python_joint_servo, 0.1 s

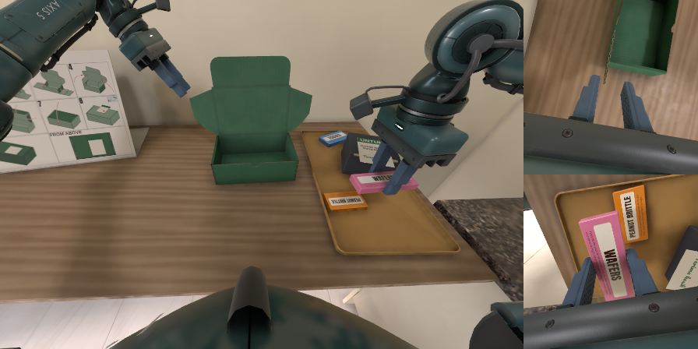R joints 121 61 -99 124 -67 98 -31, 344 -238 1025, -1 -2 -100, 100 6 -1, 38. L joints 103 27 -75 46 -67 100 -62, 598 170 1107, 1 -51 -86, -100 -1 0, 28. Torso joints 328. Base. Camera 112 -3 1261, 73 -3 -68, -5 -100 0
right.servo_j([2.116, 1.064, -1.723, 2.156, -1.169, 1.718, -0.533])
right.gripper.move(0.038)
left.servo_j([1.796, 0.463, -1.312, 0.799, -1.171, 1.740, -1.075])
left.gripper.move(0.028)
torso.move(0.328)
base.move(0.000, 0.000, 0.000)

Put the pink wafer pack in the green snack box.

right.servo_j([2.068, 0.947, -1.701, 2.080, -1.182, 1.683, -0.653])
right.gripper.move(0.036)
